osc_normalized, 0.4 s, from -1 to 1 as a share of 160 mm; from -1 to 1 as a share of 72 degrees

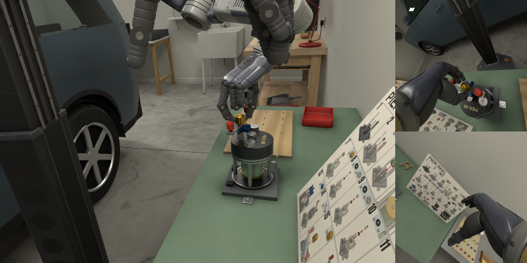R 369 -395 1247, 0 0 -100, 100 0 0, 96, tips 15 -12 123, 21 106 124, 4 106 125, -13 107 122, -28 104 102. L 415 -21 1039, -1 0 -100, 93 36 -1, 28, tips 15 -25 124, 24 -68 125, 6 -68 125, -10 -40 66, -21 -39 60. Base. Camera 389 -649 1288, -11 90 -42, 99 8 -8

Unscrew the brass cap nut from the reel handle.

[-0.002, 0.006, 0.002, 0.000, 0.000, 0.000, -1.00, 0.000, 0.000, 0.000, 0.000, 0.000, 0.000, 0.000, 0.000, 0.000, 0.000, 0.000, 0.000, 0.000, 0.000, 0.000, 0.001, -0.002, 0.000, 0.000, 0.000, 0.000, 0.41, 0.000, 0.000, 0.000, 0.000, 0.000, 0.000, 0.000, 0.000, 0.000, 0.000, 0.000, 0.000, 0.000, 0.000, 0.000, 0.000, 0.000, 0.000]
